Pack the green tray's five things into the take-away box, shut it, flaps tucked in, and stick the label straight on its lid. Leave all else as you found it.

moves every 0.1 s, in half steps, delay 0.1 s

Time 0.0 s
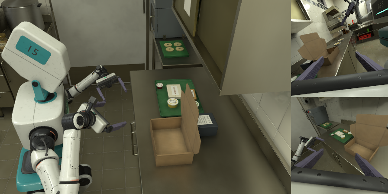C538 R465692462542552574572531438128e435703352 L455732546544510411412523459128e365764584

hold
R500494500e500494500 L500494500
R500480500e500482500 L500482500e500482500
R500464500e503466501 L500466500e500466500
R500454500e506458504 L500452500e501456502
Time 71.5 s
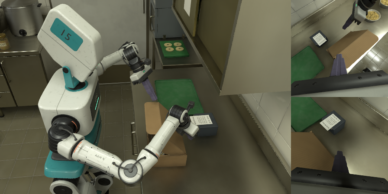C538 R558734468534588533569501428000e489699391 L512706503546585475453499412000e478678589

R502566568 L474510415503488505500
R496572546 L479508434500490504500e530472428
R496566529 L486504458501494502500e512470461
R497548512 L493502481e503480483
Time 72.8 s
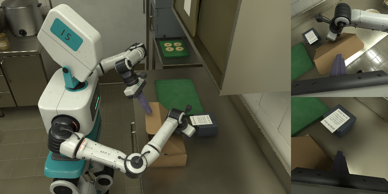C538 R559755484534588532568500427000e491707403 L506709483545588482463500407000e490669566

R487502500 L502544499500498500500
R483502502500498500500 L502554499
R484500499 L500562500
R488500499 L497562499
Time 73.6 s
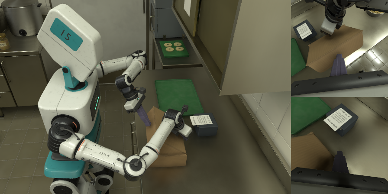C538 R555754483535588532569500427000e490708400 L505731483545587482463500407000e492681567

L507532501
L507530501
L504526500
L500526500
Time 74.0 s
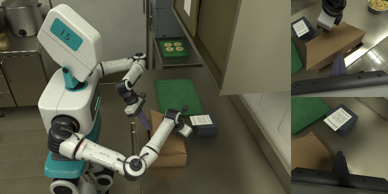C538 R555755483535588532569499427000e490708400 L505737483545588482463500407000e492685568

L500524500
L500522500
L497522499
L497520499
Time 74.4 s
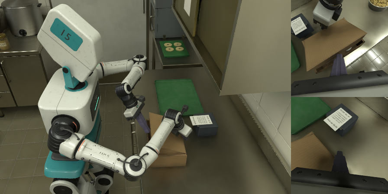C538 R555755483535588532569500427000e490708400 L503742483545588482463500407000e492688568

L500516500
L500512500
hold
L503502501
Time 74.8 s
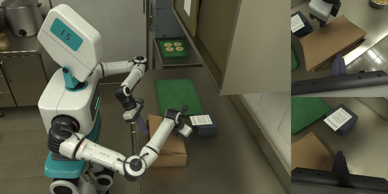C538 R555755483535588532569500427000e490708400 L502745483545588482463500407000e492690567

L504502500
hold
hold
R496484502 L500492504
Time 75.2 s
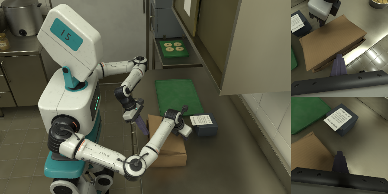C538 R555755483535588532569500427000e490708400 L502746483545588482463500407000e492690567

R496464502 L493482508
R490444503502494499500 L481462516e498472510
R479440499502486499500e503486492 L473448522502502499534e495460513
R456450497502476499500e497482470 L488442530505506497500
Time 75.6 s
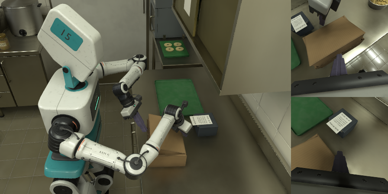C538 R554746484534588534571500430000e491705400 L499740485545587482463500407000e491688568

R435464494502468499500 L514446538511512495500
R424470495502466499500 L550454543516518492500
R420474496503464501500 L576462547522522490500
R420474494503462501500 L591466549523526487500
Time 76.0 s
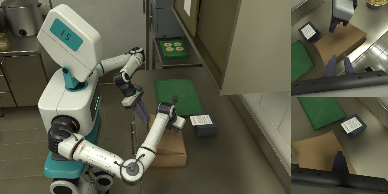C538 R539738483526587542585500448000e489703392 L505729494548587485454510412034e488680576

R421474494504464498500 L593468550522526485500
R424482495502468499500 L591470549522526485500
R429494496503474501500 L589476546523526487500
R441514497501484502500 L583492538524526486500
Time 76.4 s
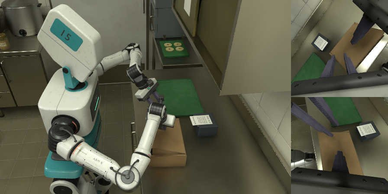C538 R523733481516586549596499470000e485703384 L525723504553584489439529426034e482678585

R456532497 L572512530523526484500
R472542498 L561530520522526485500e494508510
R484546499 L555542513522526485500
R488544499 L554548510522528485500
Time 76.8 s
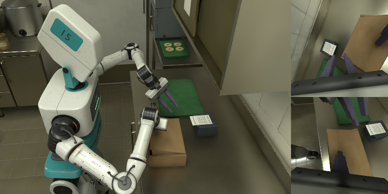C538 R515740481514586550597499475000e482706381 L540726510560580492431547445034e480679587

R491540500 L554550510523528487500
R494534501 L552548511523526487500
R496528500 L551548509523526487500
R500518500 L551546509522526485500
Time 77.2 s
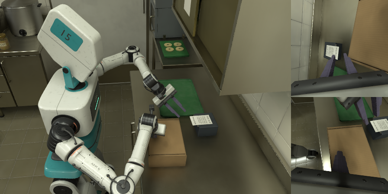C538 R513747481513586550597500475000e480711379 L552737512566575493427561469034e480684587

R500514500 L546542509518524487500
R500508500 L536532505514518491500
R502498499 L524522504509512496500
R511482490 L512510501505506497500
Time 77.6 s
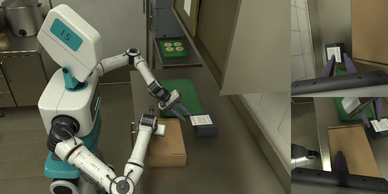C538 R513748481513586550597500475000e480711379 L561745514571570491429570489034e481688587

R524466480
R542464462
R556472451
R564476444
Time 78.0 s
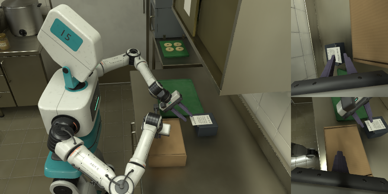C538 R519742475513586550597500475000e480708378 L562745514571570491430570492034e481688587

R567476441
R565478442
R561482446
R546486458
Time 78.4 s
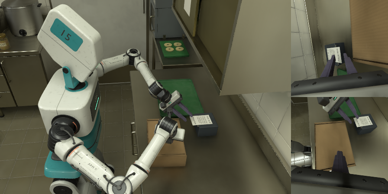C538 R534737462513586550597500475000e479704375 L562746514571570491430570492034e481688587

R530492474
R514496489
hold
hold
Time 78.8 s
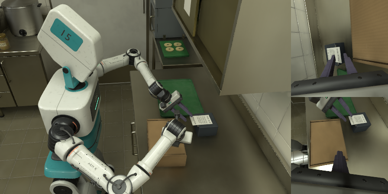C538 R539735457513586550597500475000e480703375 L562746514571570491429570492034e481688587

hold
L507506501
L516514501
L525522501
L530524503
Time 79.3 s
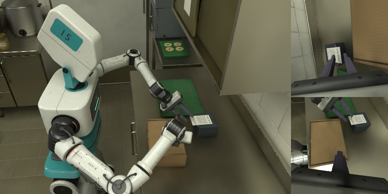C538 R539735457513586550597500475000e480702375 L563747514571570491429570491034e481689586

L531522505499502498500
L529518506
L521512503
L515506499
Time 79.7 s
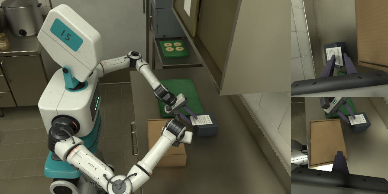C538 R539735457513586550597500475000e480702375 L570752515571570491430571492034e483691584

L509498500e505492493
L503490501
L500482500
L500480500
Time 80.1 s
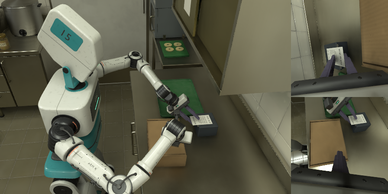C538 R539735457513586550597500475000e480702375 L572751515571570491430571492034e483690583

L501480502
L501486502
hold
L500498500
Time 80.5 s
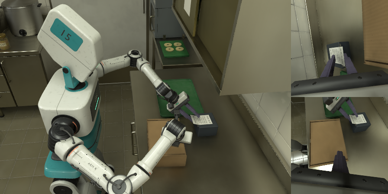C538 R539735457513586550597500475000e480702375 L572748515571570491430571492034e483689584

L500500500500500500466
hold
hold
hold
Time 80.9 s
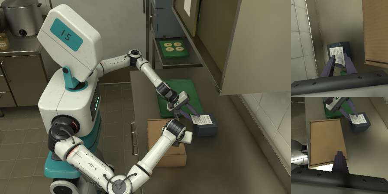C538 R539735457513586550597500475000e480702375 L572747515571569491430571492026e483688584

hold
hold
hold
hold
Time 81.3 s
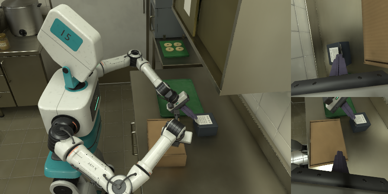C538 R539735457513586550597500475000e480702375 L572748515571570491430571492000e483688584

L504494500
L504484500
L509466500
L509452500
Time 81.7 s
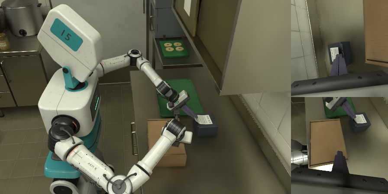C538 R539735457513586550597500475000e480702375 L572745515571570491430571492000e483688584

L505438497
L497430495
L478432482
L455446466
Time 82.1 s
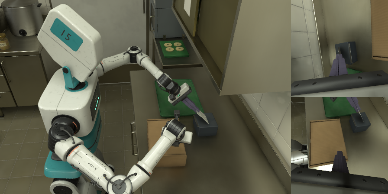C538 R539735457513586550597500475000e480702375 L573731514571569491430571492000e483682584

L433462453e503472492
L419478444501502502500e506476488
L412490438501504502500e509480482
L411496436500506500500
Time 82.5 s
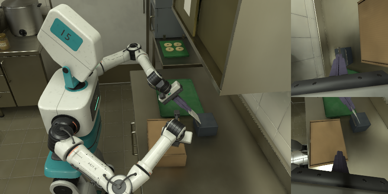C538 R539735457513586550597500475000e480702375 L557724504571570490430571493000e484677582

L411498436500506500500
R500498500 L411498436
L415502439501504502500
L422506444
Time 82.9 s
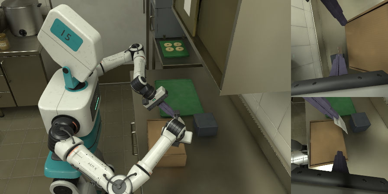C538 R539735457513586550597500475000e480702375 L538724490571569487430571495000e487674575

L442506457500502500500
L462506472500502500500
L482504486
hold
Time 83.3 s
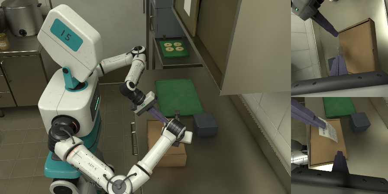C538 R539735457513586550597500475000e480702375 L526725482571569486430571497000e491673566

hold
L501508502
L502516504
L497526504
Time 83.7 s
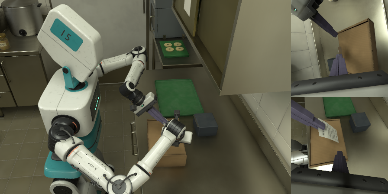C538 R539735457513586550597500475000e480702375 L526726482571570486430571497000e491674565

L493532503
L485536501
R499502503 L478536500
R499504516 L475536499
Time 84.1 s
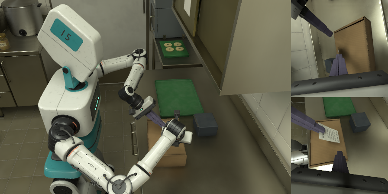C538 R539735457513586550597500475000e480702375 L524733482571570486429571497000e492677565

R495508536 L478536500e505516487
R494512556 L482538500e505514487
R490516571 L487536500
R489516579502502499500 L491528500
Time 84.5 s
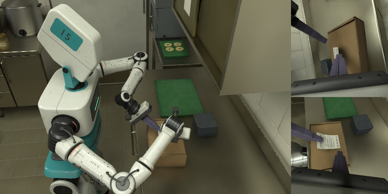C538 R538737467513586550597500475000e482703378 L520741482571569486430571497000e493681563

R490518576 L494518501
R493526559 L497508499
R495536540
R496538520500500500500
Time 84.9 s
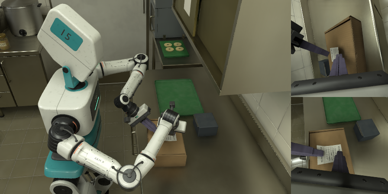C538 R536742481513586550597500474000e486705387 L519744482571569486430571497000e494684562

R500536504
R500526500
R500520500 L500500500498498501513
R500522500
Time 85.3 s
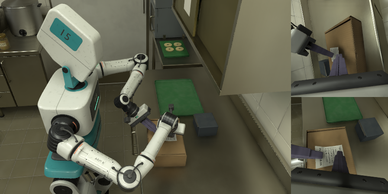C538 R536747483514585550597499474000e486708388 L519744482571569486430571497000e494684562

hold
hold
L500500500
L496496502
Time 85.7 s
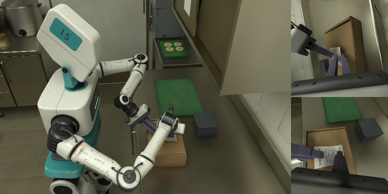C538 R536747483514585551597499474000e486708388 L518744482571570486429571496013e494684562

L490490503
L483482506
L478478506
R496514500 L480480505
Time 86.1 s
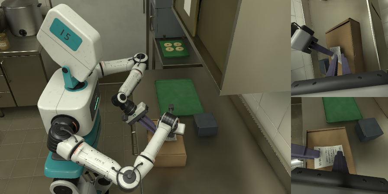C538 R536747483514585551597499474000e486708388 L515741483570570486429571496013e494683562

R488504499 L487486506
R468498498 L494488514502500504500
R450496498 L497486526500500509500
R456502497 L497478544499500516500
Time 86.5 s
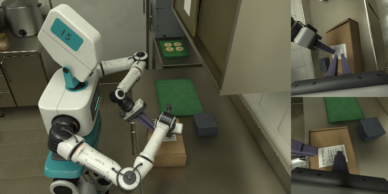C538 R532747482514586550597500474000e485708387 L512738485569571486428569496013e493681563

R473512500 L497472563500500522500
R489518501 L499468576499500525500
R493520499 L499466585499500525500
R489514501 L500464591500500522500
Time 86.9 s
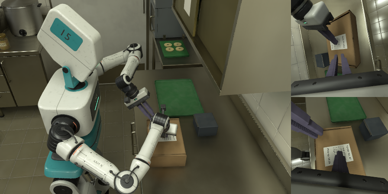C538 R527747482515585550596499474000e483709384 L512731499557581486418557495013e484677581

R482504500 L504464596500500518540
R462498499 L505464598499500516540
R450494498 L506464599500500513540e412496562
R459500498 L509464598501500511540
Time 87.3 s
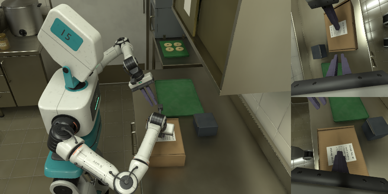C538 R522747482514586550597500474000e483710383 L512723521545588484411545495013e466676601

R475512499 L511464597501500506540
R491518500 L512466594503500505537
R496518500 L511470588503500505500
R496510500 L509476565
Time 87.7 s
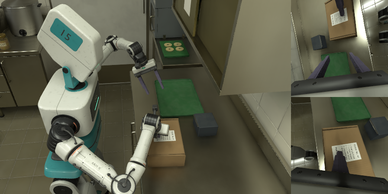C538 R518747482515585550596499474000e481711381 L515715541540590484409540496080e449677610

R496498497 L506486544501498502500
R496476487 L503494521
R499454470500500500540 L501498506
R501446446500500500540
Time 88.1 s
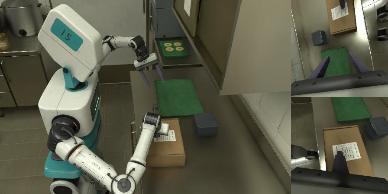C538 R517744480514586550597500474000e481709380 L516713549539591484408539495080e443679613

R501450428500500500540
R500454418500500500540
R498456414501500502540
R500456413499500503536
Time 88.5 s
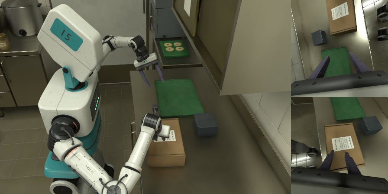C538 R517733464514585550596499474054e475704370 L516713549539591485408539495080e444679613

R501456415
R500456413
R498456414
R500458418
